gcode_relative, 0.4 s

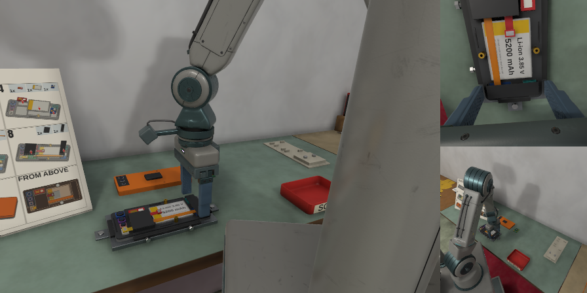R 288 282 34, 0 -1 -100, 87 48 0, 82. Base. Camera -197 232 325, 94 1 -34, 3 -100 5

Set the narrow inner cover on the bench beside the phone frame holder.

G91 G1 X0.7 Y0.5 Z-2.3
